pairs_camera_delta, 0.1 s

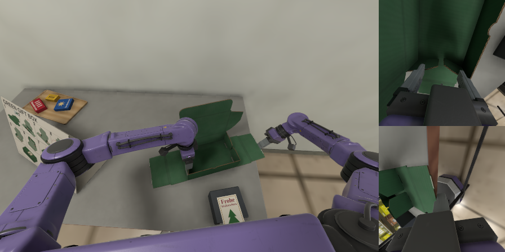R 365 109 818, -60 59 54, 75 19 63, 0. L -14 138 684, 1 58 81, 26 78 -56, 83. Base. Head -7 54. Camera 719, 0 -58 -81

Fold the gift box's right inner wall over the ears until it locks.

R: position x=-8 y=-11 z=-13 rotation rx=-0.4 ry=-0.2 rz=+0.2 grip=+1 | L: position x=-2 y=+10 z=+12 rotation rx=+0.0 ry=-0.2 rz=+0.5 grip=+1 | base forward=+0 left=+0 turn_left=+0.0 | head pan=+0.0 tilt=-0.1
